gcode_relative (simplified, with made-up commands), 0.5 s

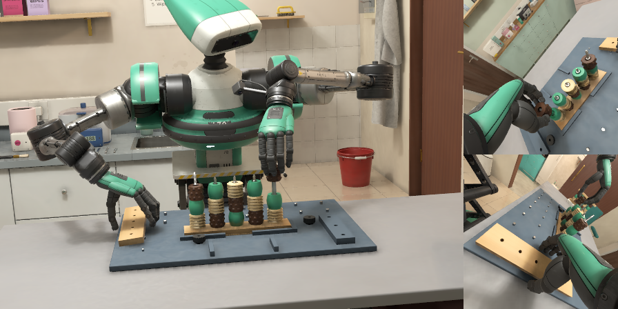R 497 -236 34, -3 8 -100, 0 100 8, 73, tips 15 3 124, 21 90 126, 4 91 126, -12 90 122, -28 92 108. L 561 83 158, -1 2 -100, -94 34 1, 28, tips 15 -25 124, 21 -68 125, 4 -70 126, -12 -63 122, -28 -65 109. Base. Camera 1998 -119 490, -98 8 -20, 9 99 -5

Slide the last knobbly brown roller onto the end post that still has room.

T1 G91 G1 X0.0 Y0.0 Z0.0 A0.0 B0.0 C0.0 S72.4
T2 G91 G1 X-0.3 Y-0.9 Z-28.7 A0.0 B0.0 C0.0 S13.6
T2 M100 (thumb) 0.1 1.5 0.9
